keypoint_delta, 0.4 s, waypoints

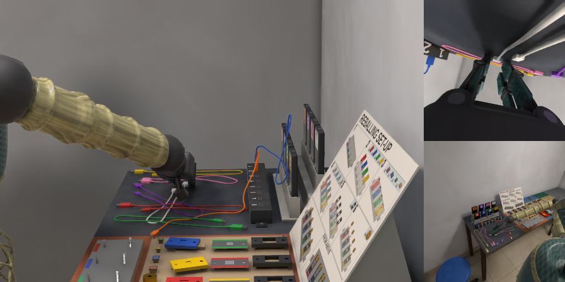R -81 491 1683, 13 47 87, -99 0 15, 25. Base. Camera 521, -1 23 97, 100 3 0

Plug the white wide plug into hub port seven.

R500500501476501503526501495 B500500500
